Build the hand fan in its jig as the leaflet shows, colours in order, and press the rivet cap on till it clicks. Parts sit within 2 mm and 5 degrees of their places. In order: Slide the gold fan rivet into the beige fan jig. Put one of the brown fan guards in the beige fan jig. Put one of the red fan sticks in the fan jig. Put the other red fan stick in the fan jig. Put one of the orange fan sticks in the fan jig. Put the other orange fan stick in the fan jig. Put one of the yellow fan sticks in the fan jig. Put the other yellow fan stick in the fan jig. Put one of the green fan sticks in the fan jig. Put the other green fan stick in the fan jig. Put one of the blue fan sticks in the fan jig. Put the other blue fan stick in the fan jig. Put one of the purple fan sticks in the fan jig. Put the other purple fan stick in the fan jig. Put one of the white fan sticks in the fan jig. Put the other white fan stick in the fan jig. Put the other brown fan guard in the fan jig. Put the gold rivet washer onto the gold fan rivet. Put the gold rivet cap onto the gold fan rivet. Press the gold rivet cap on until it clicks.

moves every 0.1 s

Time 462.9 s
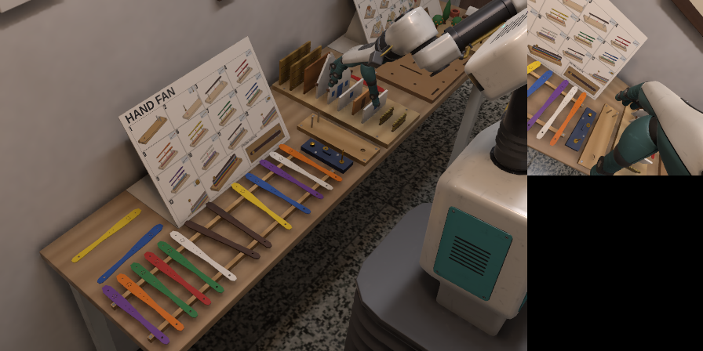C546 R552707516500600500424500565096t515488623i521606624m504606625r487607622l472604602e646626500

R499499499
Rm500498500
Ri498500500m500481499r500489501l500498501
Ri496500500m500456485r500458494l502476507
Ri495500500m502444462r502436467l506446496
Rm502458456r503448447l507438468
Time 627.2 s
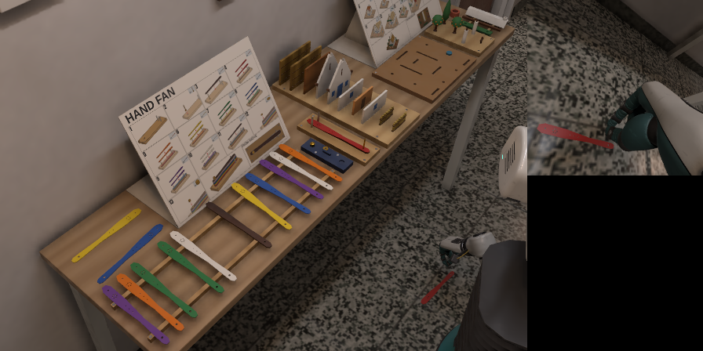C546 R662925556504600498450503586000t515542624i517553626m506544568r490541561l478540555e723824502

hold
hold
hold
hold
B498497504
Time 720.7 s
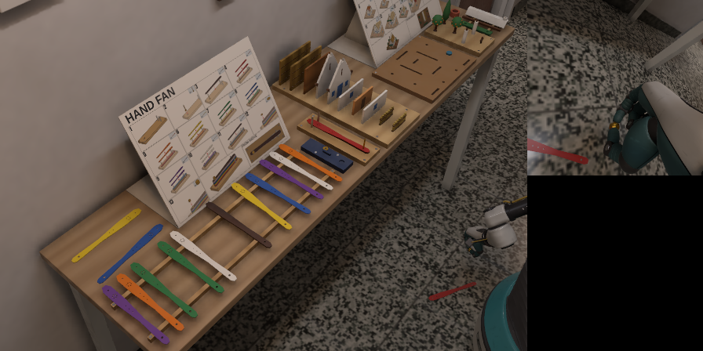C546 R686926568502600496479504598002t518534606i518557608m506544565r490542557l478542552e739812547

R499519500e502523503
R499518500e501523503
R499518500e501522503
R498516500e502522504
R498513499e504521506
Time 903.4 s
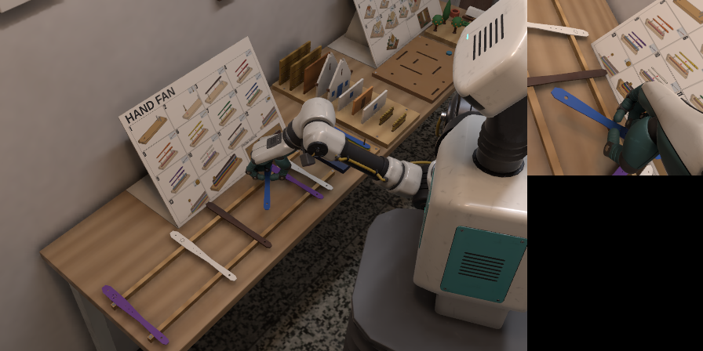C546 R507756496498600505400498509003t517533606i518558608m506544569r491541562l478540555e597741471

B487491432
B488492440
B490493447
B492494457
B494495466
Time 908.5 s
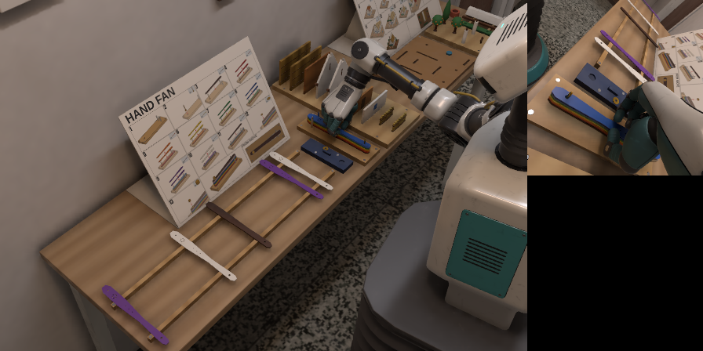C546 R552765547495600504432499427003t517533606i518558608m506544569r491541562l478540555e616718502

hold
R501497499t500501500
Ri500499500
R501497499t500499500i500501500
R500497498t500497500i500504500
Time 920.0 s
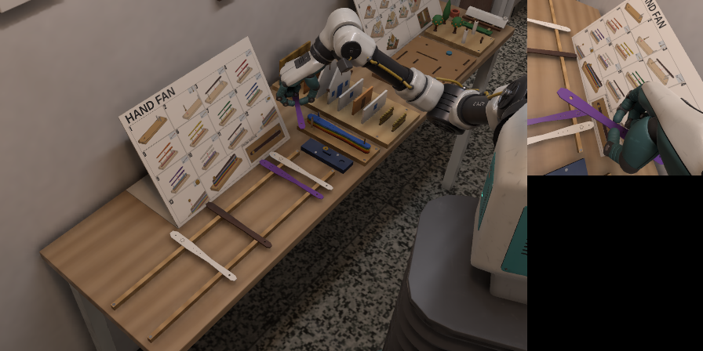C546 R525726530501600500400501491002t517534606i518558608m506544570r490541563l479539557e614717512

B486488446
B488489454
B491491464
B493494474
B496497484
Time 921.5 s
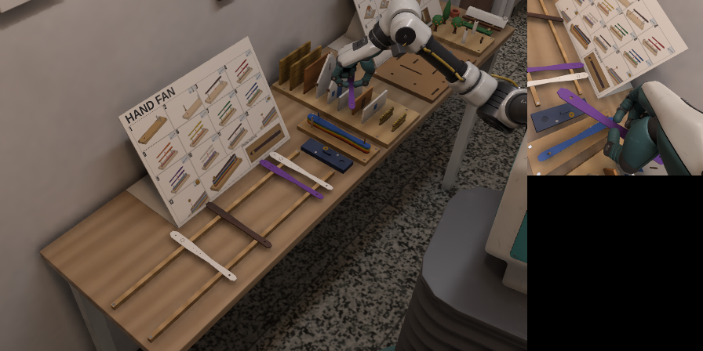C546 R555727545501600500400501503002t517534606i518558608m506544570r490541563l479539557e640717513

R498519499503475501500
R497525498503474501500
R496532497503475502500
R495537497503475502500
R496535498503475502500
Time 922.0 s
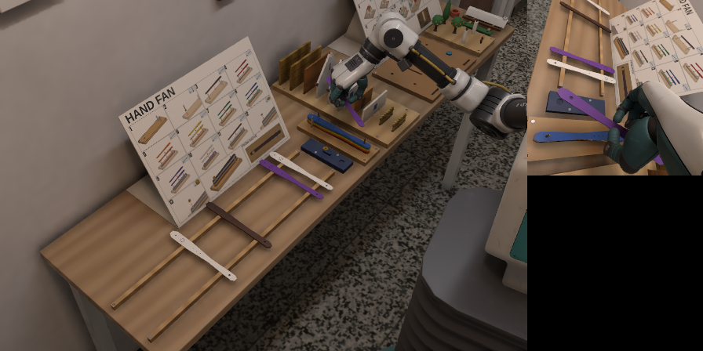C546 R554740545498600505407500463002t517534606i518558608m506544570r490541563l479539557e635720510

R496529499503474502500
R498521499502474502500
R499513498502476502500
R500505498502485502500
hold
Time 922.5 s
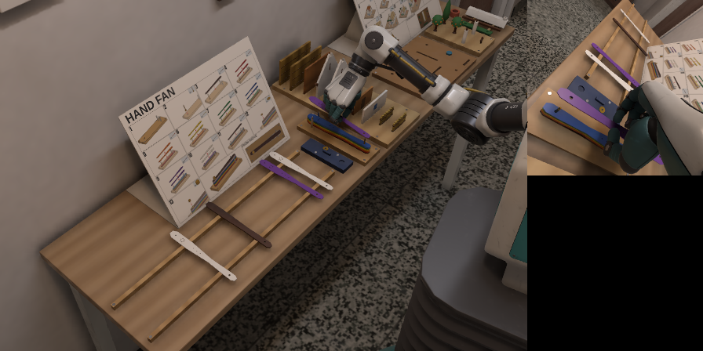C546 R552753545491599506433499426002t517534606i518558608m506544570r490541563l479539557e625721508

hold
hold
R501504500499499500500
R502509501498497501500
R503511501498497501500
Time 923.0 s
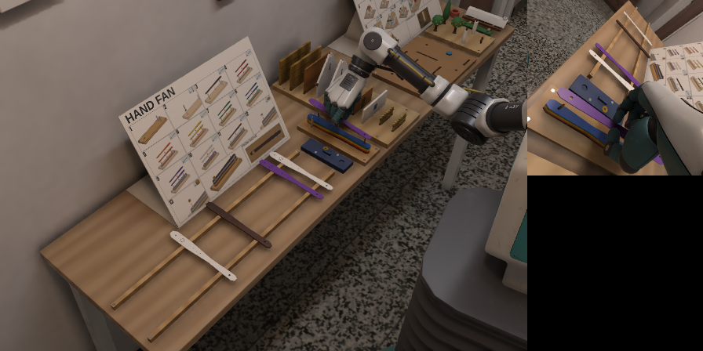C546 R552755545490599505435497424002t517534606i518558608m506544570r490541563l479539557e625721508

R502509500499498500500
R501506499
R501504498
R501502499
R501501499
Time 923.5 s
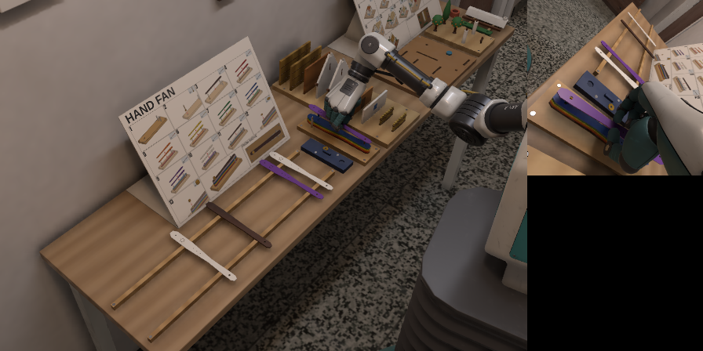C546 R553759546490599503437496423002t517534606i518558608m506544570r490541563l479539557e624722508

R500499500
R499500500
R499501499499500499500
R500502498498500498500
hold
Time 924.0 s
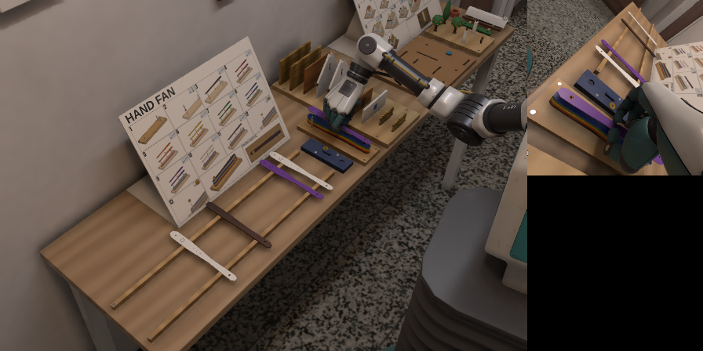C546 R552761546491600502437496423002t517534606i518558608m506544570r490541563l479539557e622721508

hold
hold
hold
R501502499499500498500
R501506499497500497500
R500507499497500496500
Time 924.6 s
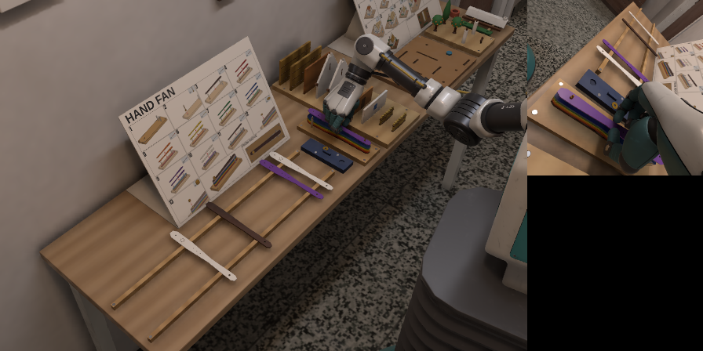C546 R553762546494600500437496423002t517534606i518558608m506544570r490541563l479539557e620721508

R500505499498500497500
R500501498499500498500
R501499498
hold
hold
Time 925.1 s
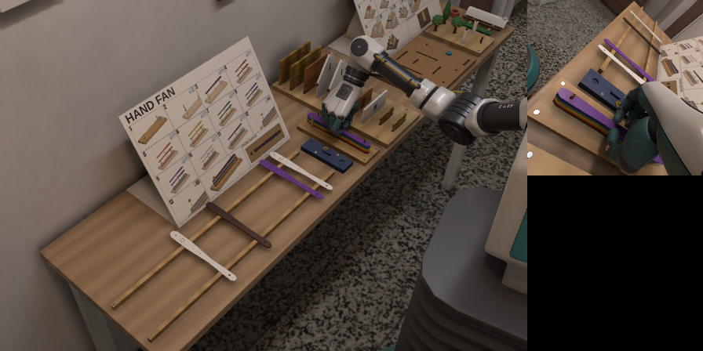C546 R553764546497600497436496423002t517534606i518558608m506544570r490541563l479539557e617720507

Rt500501500i500498499
R500497499t499500500i500499500
Rt500497501i500502500
R500496499t500495501i499505500
R500494498t500495501
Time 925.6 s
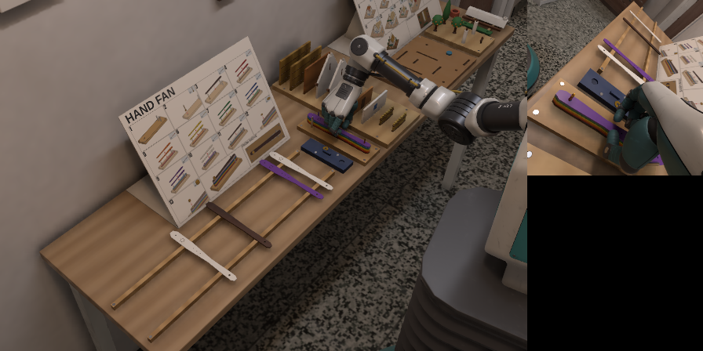C546 R553764546497600497436496423007t517530607i518560608m506544570r490541563l479539557e617720507

R498492496t500499500i499505500m500500502r500500502l500500501
R495493492l500500502
R491494487m500500502
R486496481m500500502r500500502
R481497476501501499500m500500502l500500501
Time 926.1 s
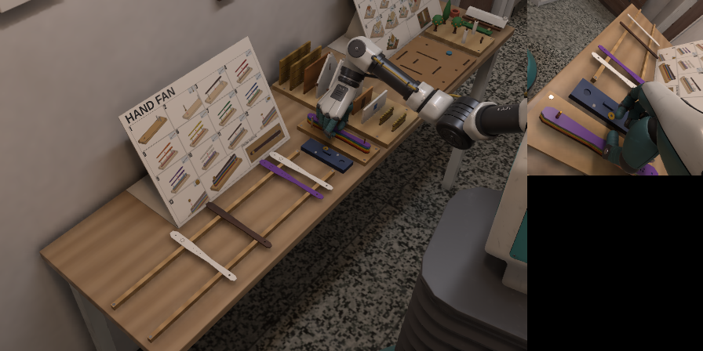C546 R548762540498600498436497423009t517530607i517564608m506544573r490540565l478539559e616722505

R475500469
R471502463501501499500
R468505460m500500501
R468506460501500499500
R468507461
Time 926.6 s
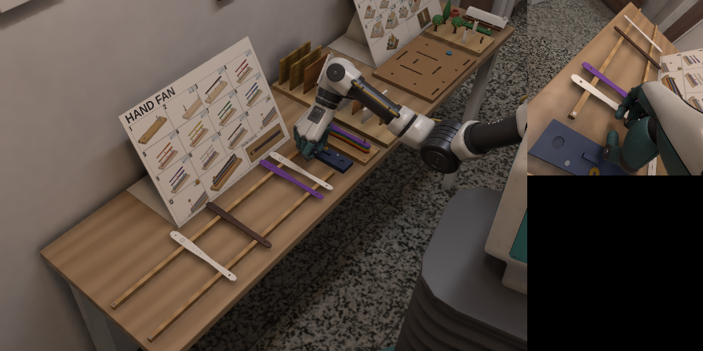C546 R532764521500600499435499424009t517530607i517564608m506543574r490540566l478539559e605728492

R469506463501501500500
R473507467501501500500
R479506472501501499500
R485504480
R490502487501500499500
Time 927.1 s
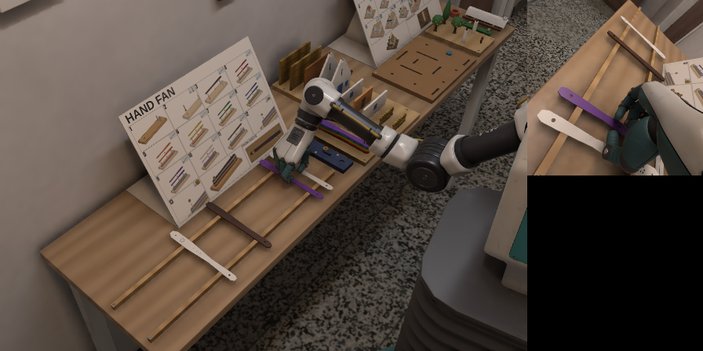C546 R520768507501600500434501425009t517530607i517564608m507543574r490540566l478539559e594729479

R495501493501500500500
hold
hold
hold
R501503499
R501507499
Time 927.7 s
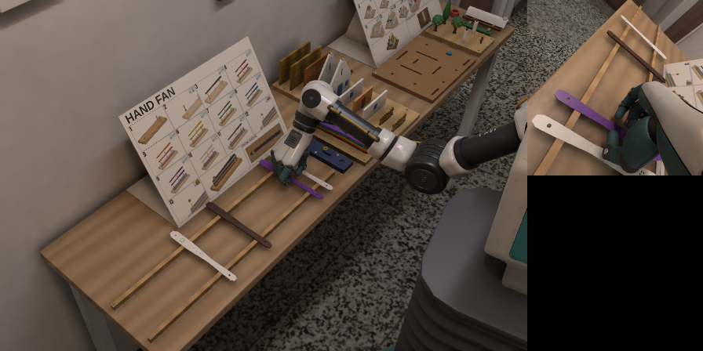C546 R519769507501600501434501425009t517530607i517564608m507543574r490540566l478539559e593729478

hold
R501501499
hold
hold
Rt501505500i501494500
hold
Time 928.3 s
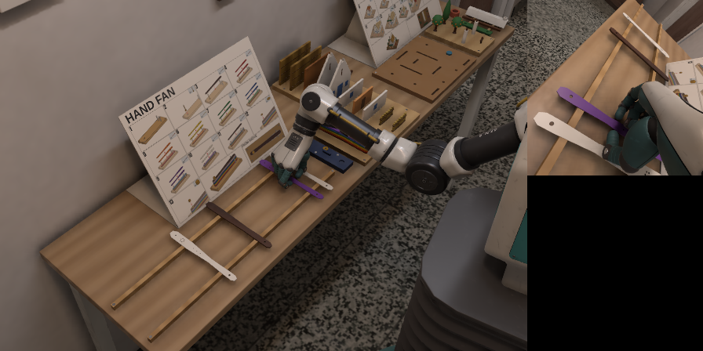C546 R520771507501600501434501425008t517531607i518563608m507543574r490540566l478539559e594730478

Ri501494499
Ri501494499
Rt499497499i500498499
Rt500498499m500500498r500500498l501500499
Rt500501498i500498499m500500497l501500498
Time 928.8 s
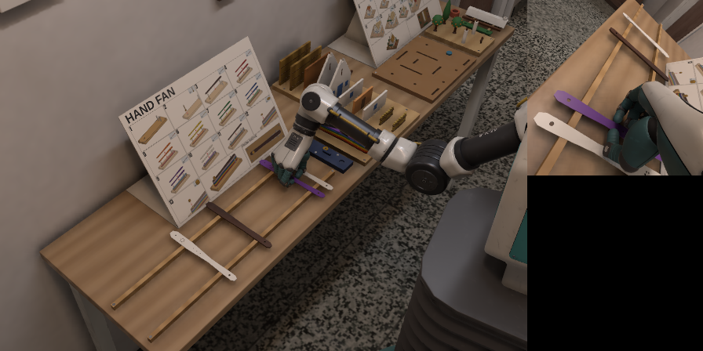C546 R520771507501600501434501425003t518532606i518557608m507544574r490540566l478539559e594730478

Rt500502499r500500497
Rm500500498l500500498
Rm500500498
R500497499
R500494498
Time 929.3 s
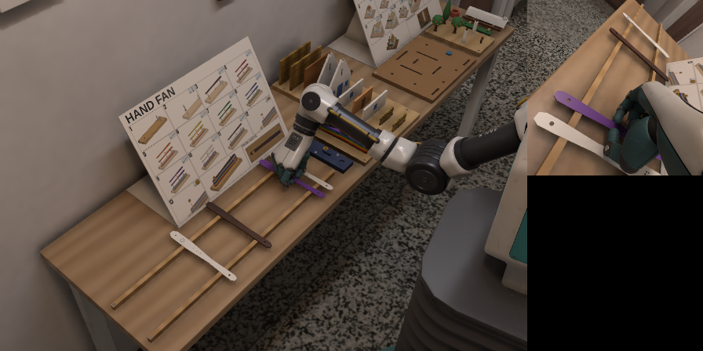C546 R520771507501600501434501425002t518533606i518557608m507544570r491540563l479539557e594730478

R501490499r499501499
R504485501
R508482505501500501500
R515482514
R522483523501500502500
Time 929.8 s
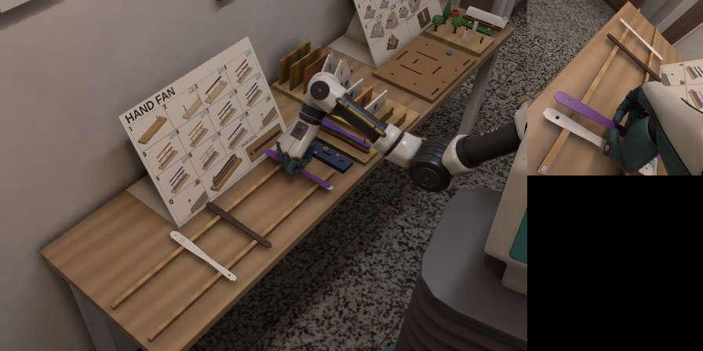C546 R524763511500600502434501425002t518533606i518557608m507544570r490541562l479539557e596730480

R527482532501500502500
R529481535501500502500
R530481537501500502500
R531482536501500502500
R531485536501500502500
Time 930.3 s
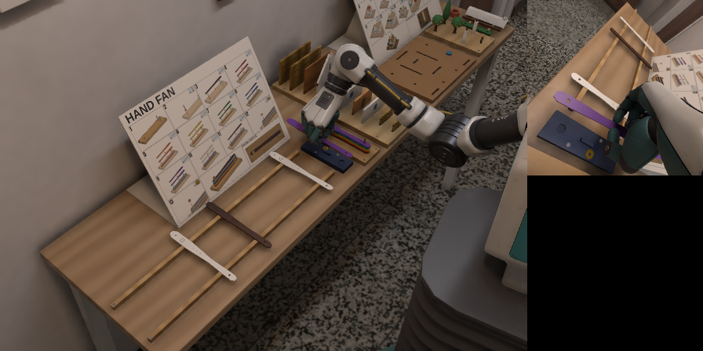C546 R539755530496600504434500425002t518533606i518557608m507544570r490541562l479539557e610727496

R531488536501500502500
R528493531500500502500
R523497526501500502500
R517498519501500502500
R511498511501500502500
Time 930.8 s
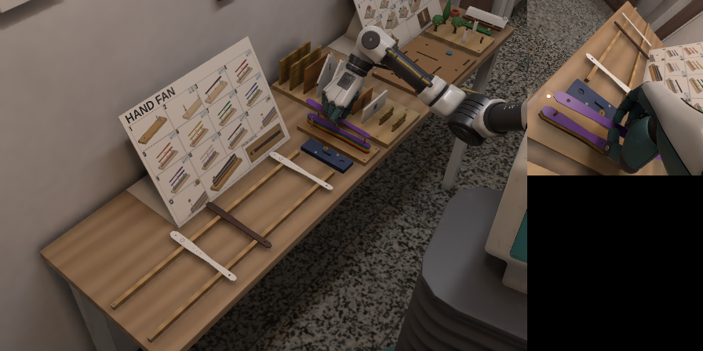C546 R551753544492600505434498425002t518533606i518557608m507544570r490541562l479539557e623721508

R506499505
hold
hold
hold
R500504499500502499500
R501510500500503498500
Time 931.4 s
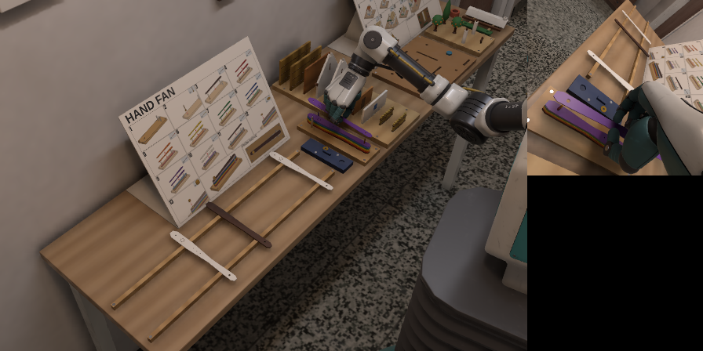C546 R552755546492600505433499426002t518533606i518557608m507544570r490541562l479539557e624721509

R502512500500502498500
R501509500501501498500
R501506499
R501503498
R501502498
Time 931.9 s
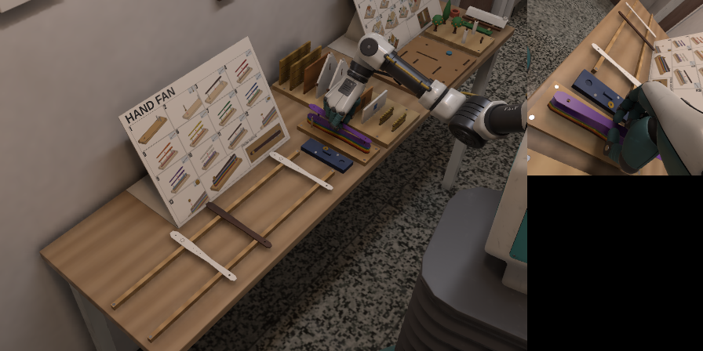C546 R553759546495600506432501427002t518533606i518557608m507544570r490541562l479539557e624722507

R500501499
R499500500
R499499500
R500500499499500499500
R500502499498500498500
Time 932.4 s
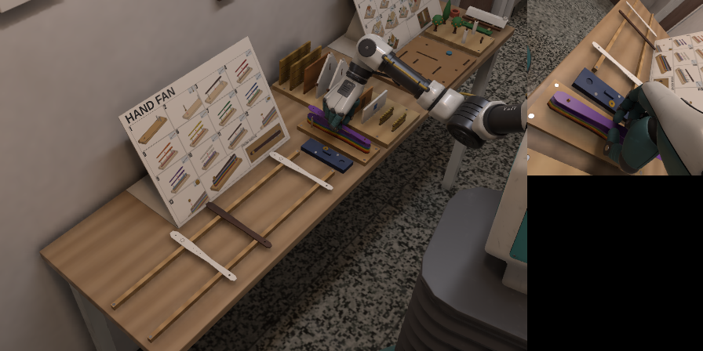C546 R552761546496600505432501427002t518533606i518557608m507544570r490541562l479539557e623722507

hold
hold
R501498498
hold
hold
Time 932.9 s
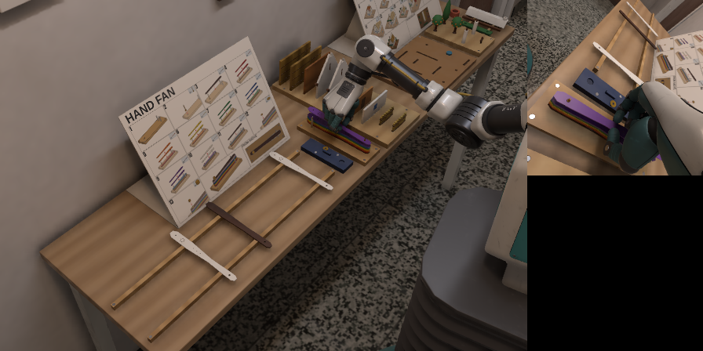C546 R552761546496600504432501427002t518533606i518557608m507544570r490541562l479539557e622722507

R500501500498500498500
R500503500497500497500
R500504499497500497500
R501505498497500497500i501497498
hold
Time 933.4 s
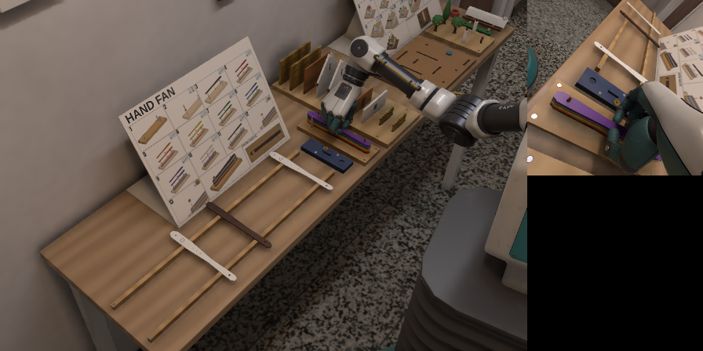C546 R553764546501600499432500427002t518533606i519557608m507544570r490541562l479539557e618721507

hold
R501498498
hold
Ri500498499
R500498499t499500500i500499500
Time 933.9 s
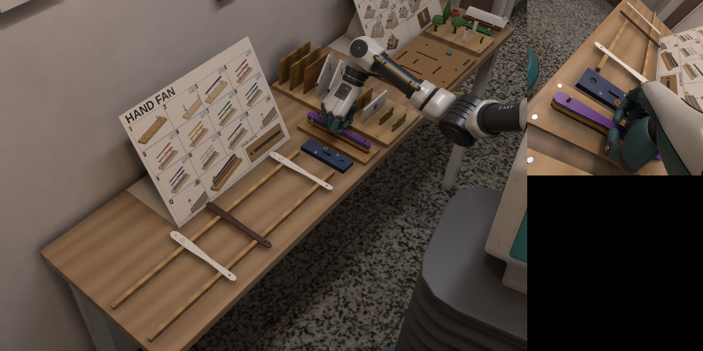C546 R553764546501600499432500427002t518533606i519557607m507544570r490541562l479539557e617721507

R500497499t500499500i500501500
Rt500496500i500503500
R500496499t500495500i500505500
R500494498t500497500i499506500m500500501r500500501l500500501
R498492496m500500503r500500502l500500502
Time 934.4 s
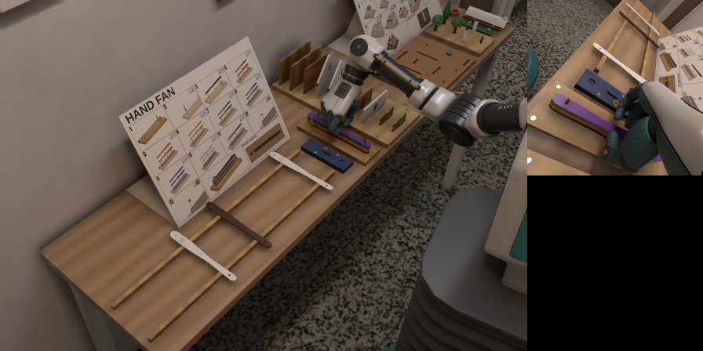C546 R552763546501600499432500427009t518529606i518562608m507544570r490541562l478539557e617721507

R495493492t500501500r500499503
R491494487m500500503r500500502
R486496481r500500502l501500501
R480498475501499500500r500500501
R475502468
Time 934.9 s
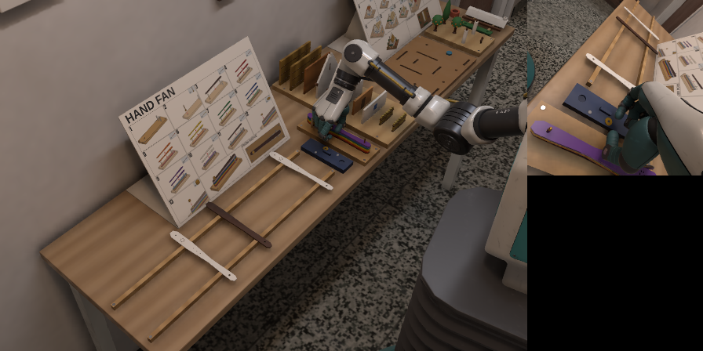C546 R545761537501600500433501426009t518530606i518564608m507543574r490541565l479539559e614723503

R471506463
R468510460500499500500
R469510461
R473509466501499501500
R478507472501499501500
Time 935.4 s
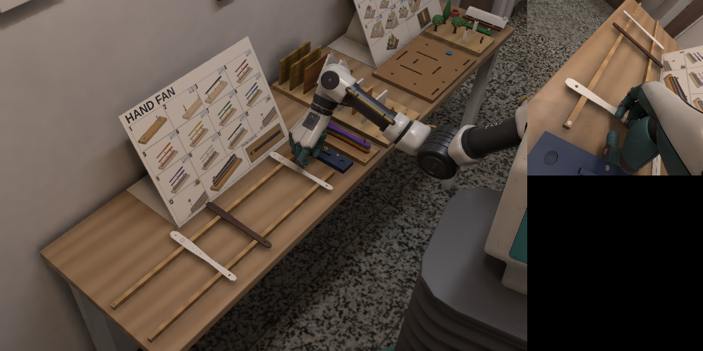C546 R530767519501600500434501425009t518530606i518564608m507543574r490541566l479539559e602729489

R485505479
R490502486
R495500493501499500500
R498499497
hold
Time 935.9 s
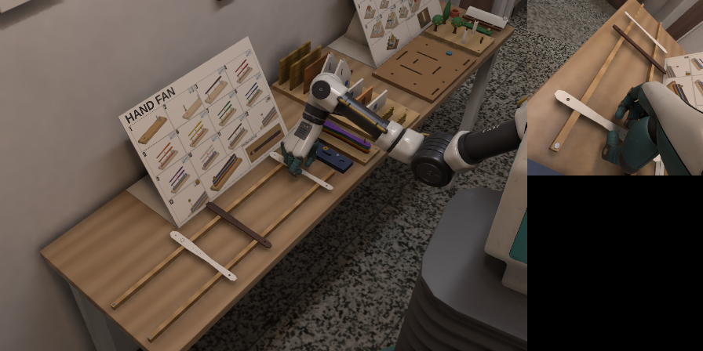C546 R526768514501600501435502424009t518530606i518564608m507543574r490541566l479539559e598730483

hold
R501503499
R501507499
R501506498
hold
hold
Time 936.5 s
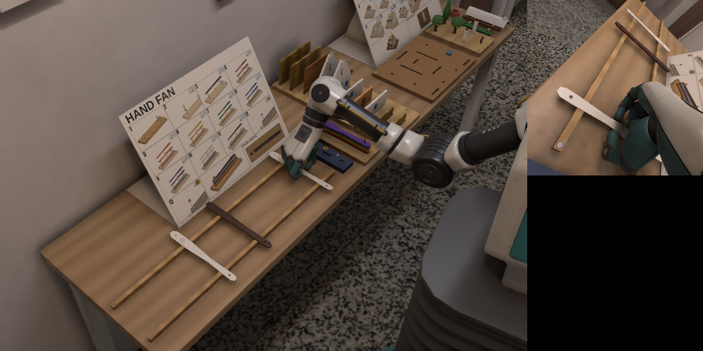C546 R526771514501600501435501424009t518530606i518564608m507543574r490541566l479539559e599730483

hold
Rt500505500i500495500
hold
hold
Rt500502500i501495500
Ri501495500
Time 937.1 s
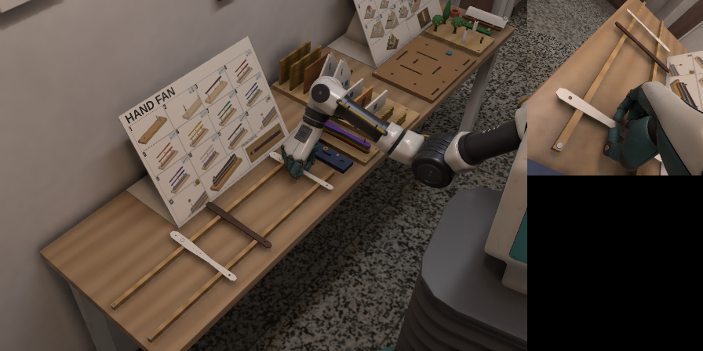C546 R526771514501600501435501424002t518534606i518559608m507543574r490541566l479539559e599730483

Rt500497500i500499500
Rt500499499i500500499m500500499r500500499l500500499
Rt500501499i500498499m500500498r500500498l500500498
Rt500503499m500500497r500500497
hold
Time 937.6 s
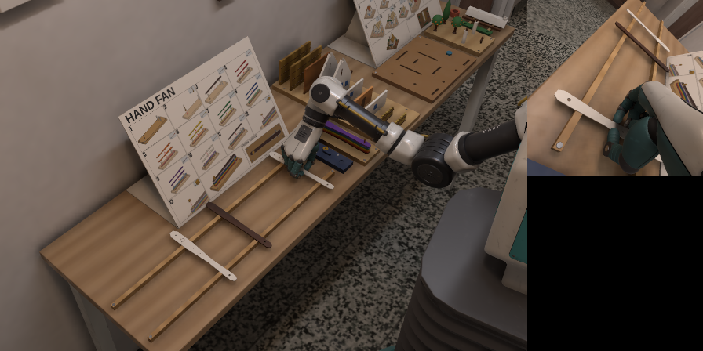C546 R526771514501600501435501424002t517533606i518557608m507544572r490541564l479539558e599730483

Rm500500498l500501499
Rt500502499
R501496499
R501492499
R503487500500500501500
